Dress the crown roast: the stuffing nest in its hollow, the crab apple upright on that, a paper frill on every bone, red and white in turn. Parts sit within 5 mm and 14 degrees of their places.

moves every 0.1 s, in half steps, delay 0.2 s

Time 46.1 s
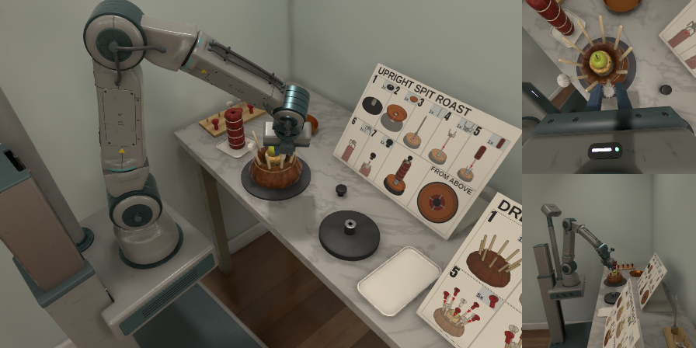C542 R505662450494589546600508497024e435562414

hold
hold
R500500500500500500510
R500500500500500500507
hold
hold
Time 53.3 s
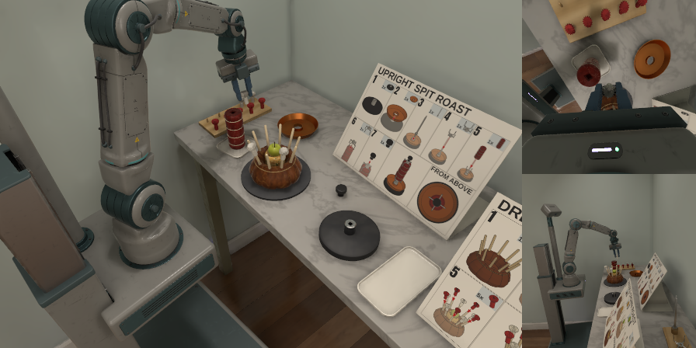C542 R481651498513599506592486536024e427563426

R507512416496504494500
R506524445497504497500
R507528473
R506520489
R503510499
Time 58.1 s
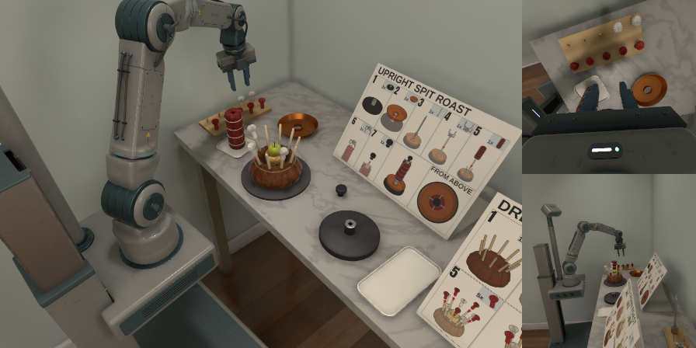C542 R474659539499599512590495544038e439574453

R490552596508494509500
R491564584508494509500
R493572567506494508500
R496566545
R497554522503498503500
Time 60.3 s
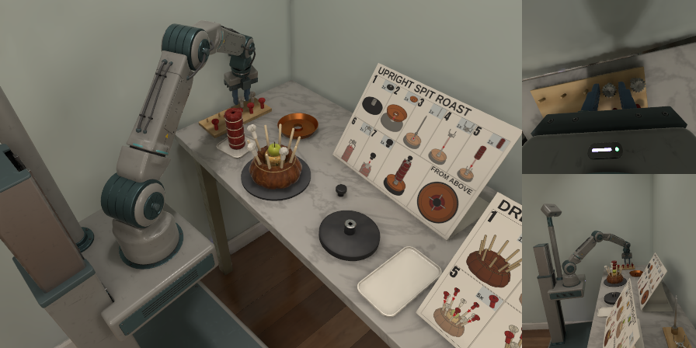C542 R472688562490598517587500549034e449597477

hold
hold
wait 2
R500472500
R503442497
R510420482499502502500
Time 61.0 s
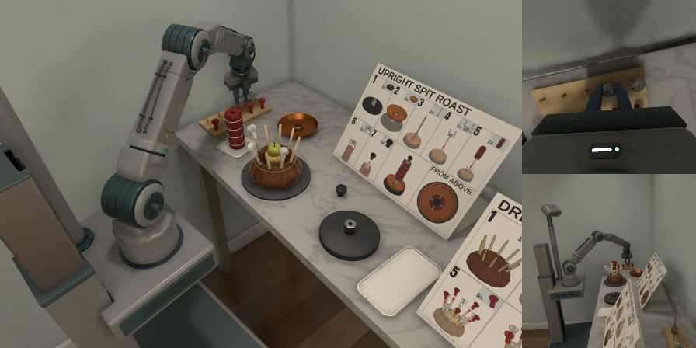C542 R472687562490598517587500549024e449596476

R520416466499506504500
R530420447498510506500
R540432429497510508500
R546444418497512508500
R549454415497514508500
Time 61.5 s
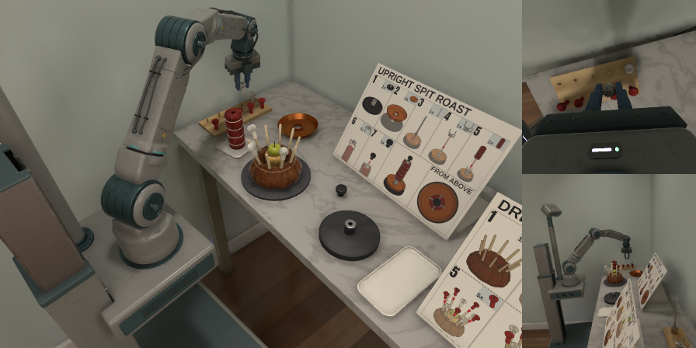C542 R476668554488598517589503545024e449586465

R550460413497514509500
R550464411497514509500
R551468409495514509500
R550470407495514509500
R552474408497514509500
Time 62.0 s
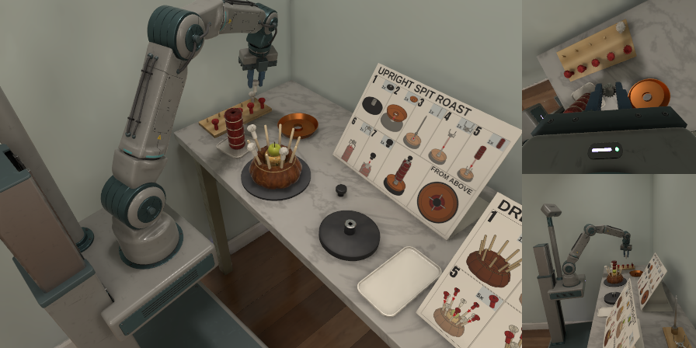C542 R490656528482597517594512532024e451577449

R552476408496516511500
R552480408496516511500
R552482408497514509500
R550486405497514509500
R550488405497514509500e507496473
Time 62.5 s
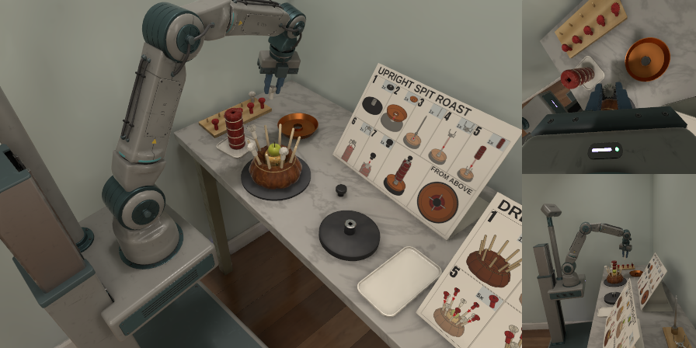C542 R502650506476595518596521519024e453573438

R550492405497514508500
R550496405496512507500
R547506404496510507500
R542516411497510508500
R526528435499508504500
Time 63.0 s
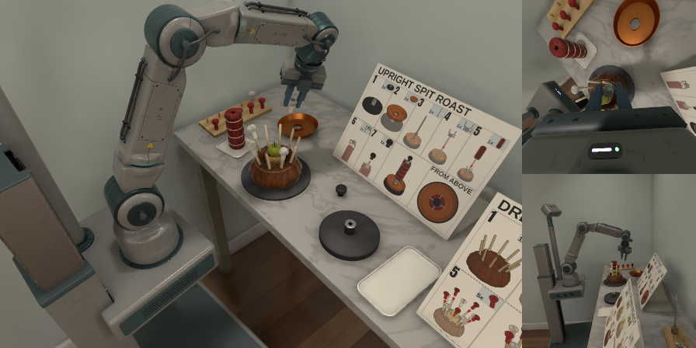C542 R516648478471594519596529506024e457572430

R511534461499504502500
R499528485
R496520494
hold
hold
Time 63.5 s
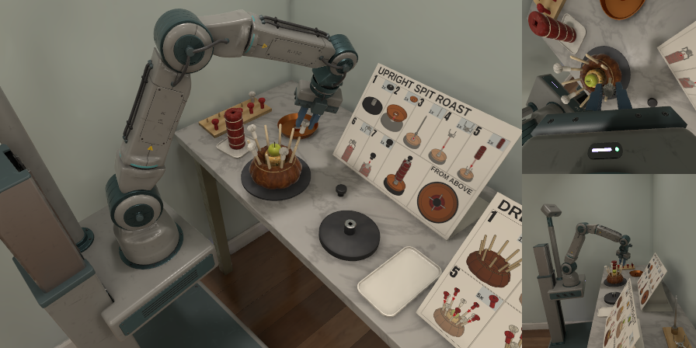C542 R520655468469593520595531502024e459573428

hold
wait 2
R500502500
R500504500
R498506499
R497508501
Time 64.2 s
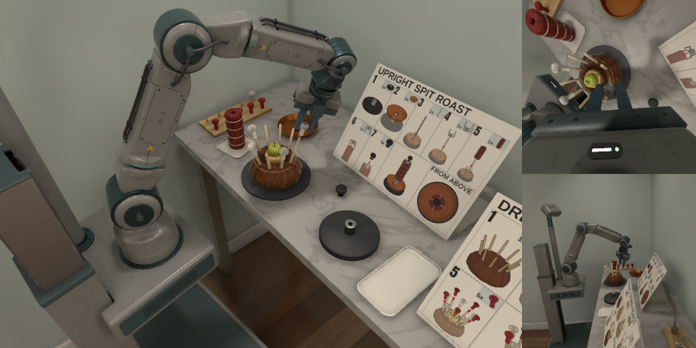C542 R519656468469593519595531502024e459573428

R496510501
R496512501
R496510499
R498510499
R498510499
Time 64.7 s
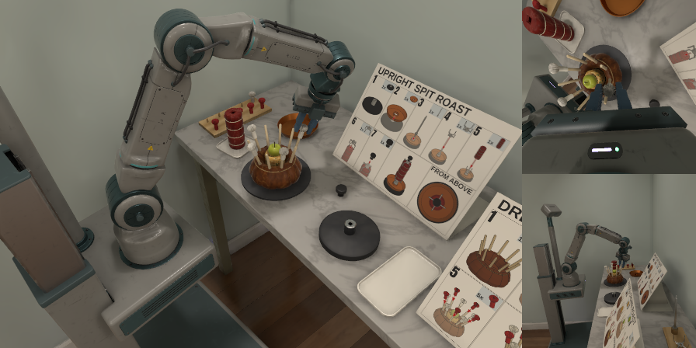C542 R518658468469593519595531502024e459573428

R498512499
R496512499
R496512501
R497510501
R498506499
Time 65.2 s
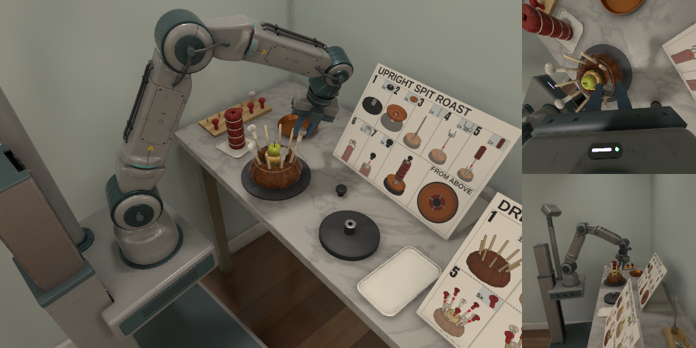C542 R517661468469593519595531502024e459573428

R500504500
R500502500
hold
hold
R500500500500500500510
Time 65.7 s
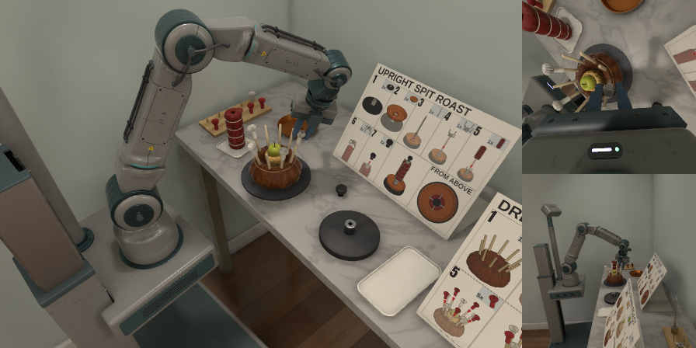C542 R517662468469593519595531502024e460573428

R500500500500500500507
hold
hold
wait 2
R508472501
R515446505
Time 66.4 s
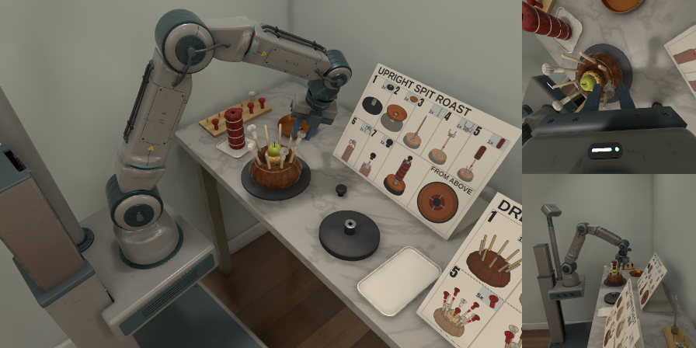C542 R517662468469593519595531502031e460573428

R508440526501498498500
R493452554501494496503
R477468583502492494500
R468484597502490494500
R464496602503488492500
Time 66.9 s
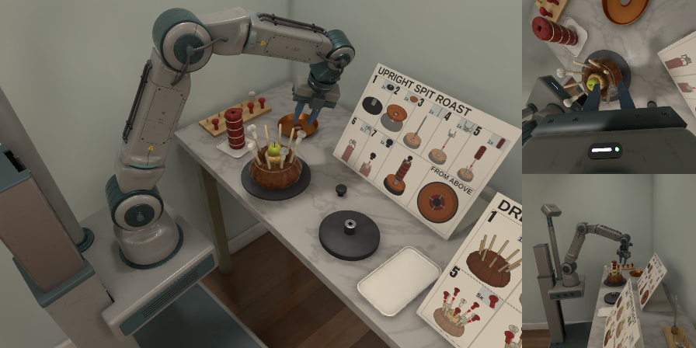C542 R518651476470594519596529505034e458573431

R462504603503488492500
R460506603503486492500
R460510603503486491504
R460514603503486491500
R459516600503484491500
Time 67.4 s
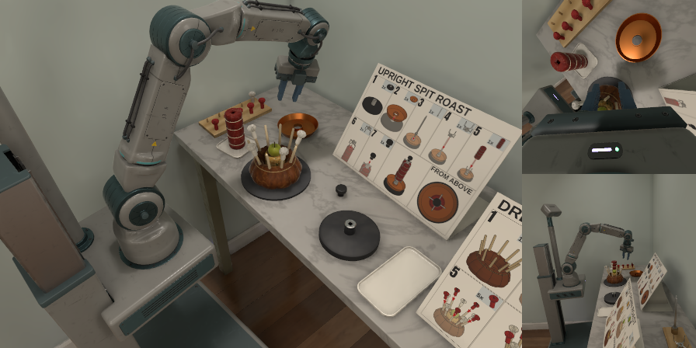C542 R508650503475595517596522517034e456575441

R460520601503484491500
R459522600505486491500
R459526598503486491500
R459526598504484489500
R459530598503484491500
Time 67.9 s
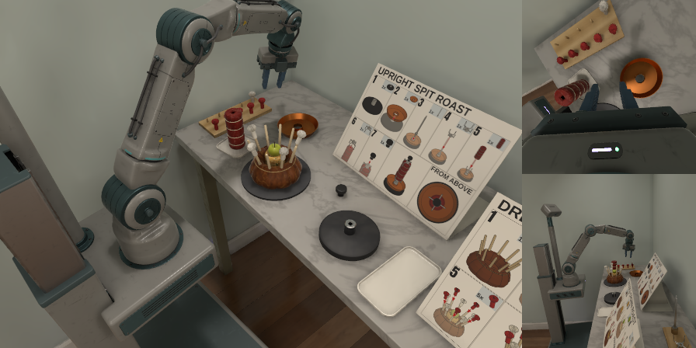C542 R498655530481597516594514530038e456582454

R460534596505486491500
R463542593505488491500
R462546591503488491500
R464556585503488492500
R469564574502490494500
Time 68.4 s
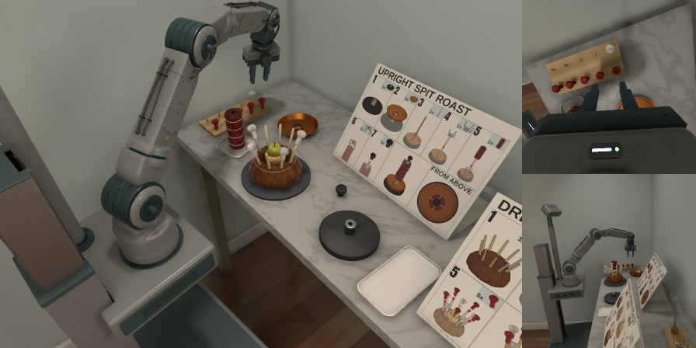C542 R488665555487598517590505543038e454594471

R479562550503494497500
R489552526503496497500e490524524
R497534508
R499522502
hold
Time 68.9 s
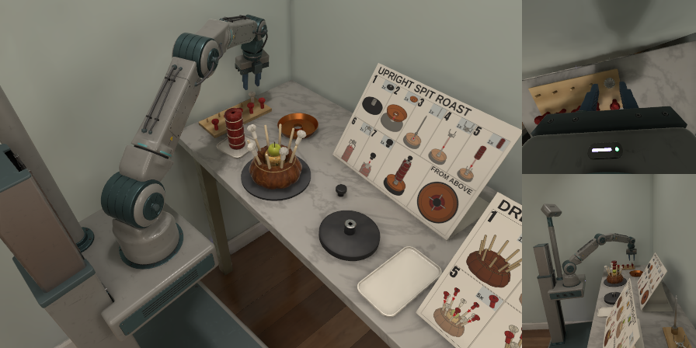C542 R482680570490598517587500549038e452605481

R501502498
hold
R500500500
hold
hold
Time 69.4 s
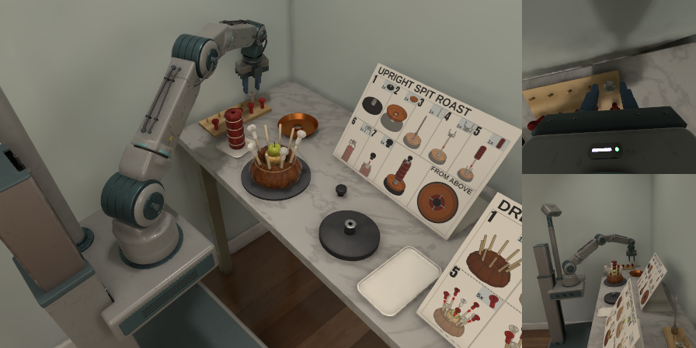C542 R482682570490598517587500549038e453605481

hold
R501510498500500500496
R503522499
R502526501
R500524500
R500518500
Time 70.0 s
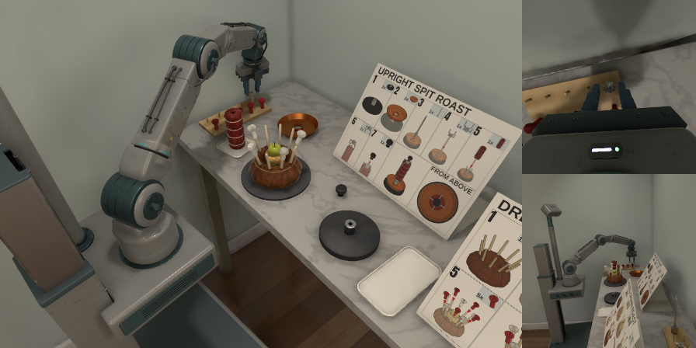C542 R482686570490598517587500549034e453606482

R500512500
hold
hold
R501500498500500500487
hold
